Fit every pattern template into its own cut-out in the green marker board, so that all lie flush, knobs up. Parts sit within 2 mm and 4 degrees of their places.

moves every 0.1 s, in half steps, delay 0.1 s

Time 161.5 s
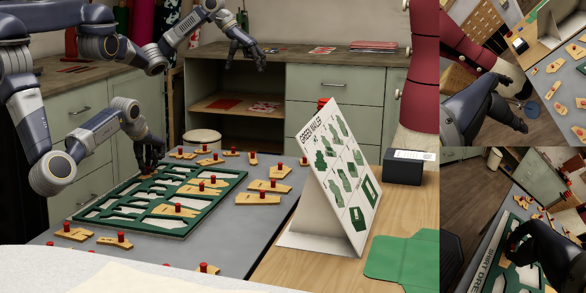C517 R445645676502600499544500590016t515529624i524559625m506562625r490541563l479539557e400617586 L520581749500600500407500536096t515512623i523394624m506394625r490460566l479461560e440578778

R497476497r500500502
R496464491r500500502
R498458479l500500501
R498466449500502500500m500501500
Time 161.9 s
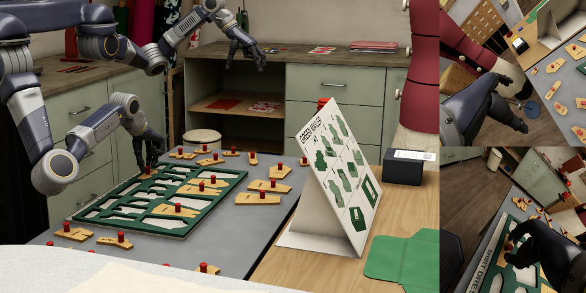C517 R445640675502600499544500590029t515525624i524569625m506569625r490541565l479539559e401616586 L520581749500600500407500536096t515512623i523394624m506394625r490460566l479461560e440578778

R497478415500504500500
R495490389500506500500e428502446
R494498375500506500500e414498445
R495500368498506501500e408494451
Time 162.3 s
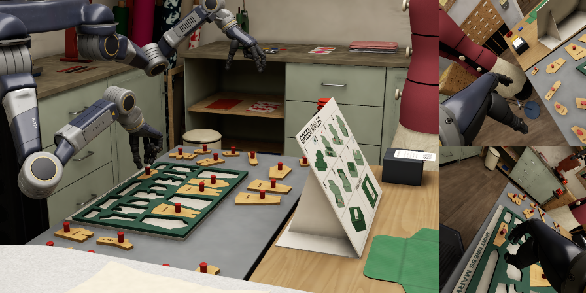C517 R444635658502600500546499589030t515524624i524569625m506570625r490541566l478539559e392616578 L520581749500600500407500536096t515512623i523394624m506394625r490460566l479461560e440578778

R495500368499506503500e412488461
R495500368499506503500e420484468
R495500368501506502500e430482473
R495500368501506502500e440480475
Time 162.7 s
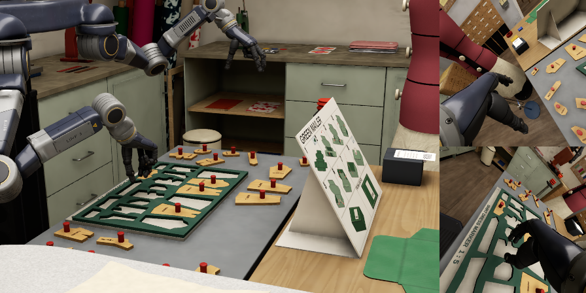C517 R444635630501600500551500586030t515524624i524569625m506570625r490541566l478539559e372614569 L520581749500600500407500536096t515512623i523394624m506394625r490460566l479461560e439578778

R497500367498508501500e450478479
R496500370498506501500e462478481
R496500370500506500500e470476480
R496500370501506502500
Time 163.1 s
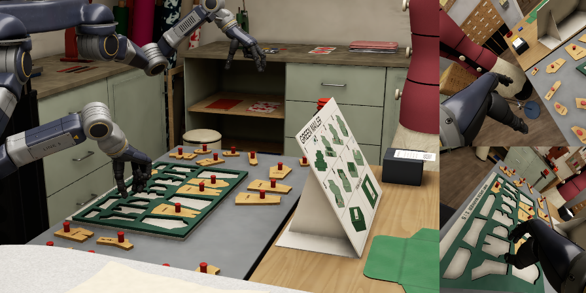C517 R443635601501600500555500584030t515524624i524569625m506570625r490541566l478539559e360610565 L520581749500600500407500536096t515512623i523394624m506394625r490460566l479461560e440578778

R496502372499506503500
R495512385498506501500
R495520405498506501500
R497524436e499490492
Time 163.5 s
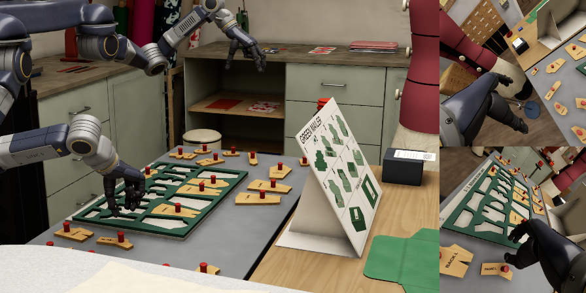C517 R442636574500600500558500581030t515524624i524569625m506570625r490541566l478539559e357605561 L520581749500600500407500536096t515512623i523394624m506394625r490460566l479461560e440578778

R498520468e500494496
R498512490e499498498
hold
hold
